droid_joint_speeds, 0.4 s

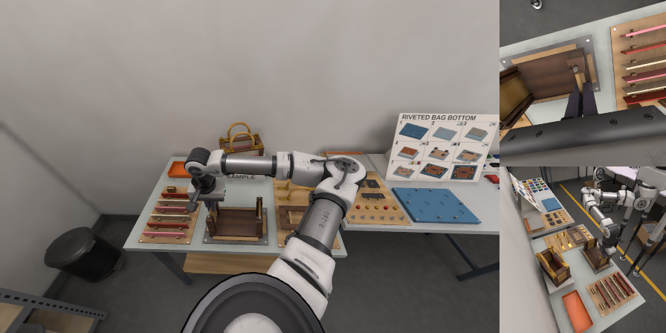R joints 40 91 -92 126 -90 88 -94, 594 153 116, -1 0 -100, 0 100 0, 4. Torso joints 675. Base. Camera 252 3 664, 72 3 -70, 4 -100 0

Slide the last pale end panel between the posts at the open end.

[0.00, -0.03, -0.07, -0.01, -0.06, -0.04, 0.00, 1.00, 0.000, 0.000, 0.000, 0.000]
